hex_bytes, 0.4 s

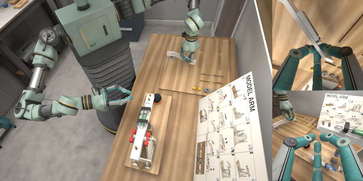R -109 559 376, 95 22 24, 11 48 -87, 12, tips 0 -14 147, 12 7 147, -12 7 146. L 214 713 709, 0 100 0, 73 0 68, 3, tips 0 14 146, 5 -5 145, -7 -5 144. Base. Camera 799, -11 81 58, 99 13 0

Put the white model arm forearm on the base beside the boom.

8008028038008008009F18006EF8088E287E80271688F7FD82068174B8E19E6615FFF800800800800800800800800800800800800
